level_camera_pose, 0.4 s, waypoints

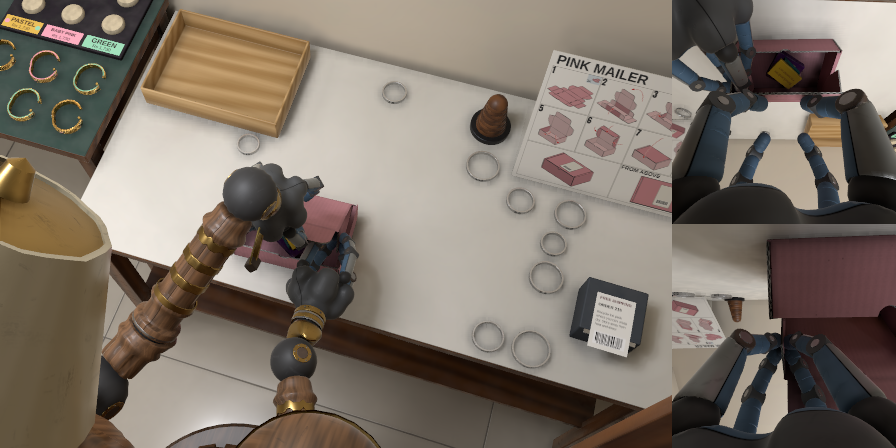R -12 1383 580, 27 29 92, -61 -69 39, 7, tips 0 -16 178, 10 0 179, 0 11 179, -12 -1 178. L -111 1276 604, 10 93 36, -86 26 -44, 70, tips 0 45 179, 44 -1 179, 0 -44 178, -45 0 179. Base. Camera 2301, -1 91 41, 100 1 0
R497846395527529592439431539007t500500500i500500500m500500500r500500500 L472819401510593536414526456070t500500500i500500500m500500500r500500500 B500500500

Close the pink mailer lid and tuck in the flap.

R497846395528529592439431540000t500499500i500500501m500500501r500501500 L472819400510593536414526456052t500488500i488501500m500511500r512500500
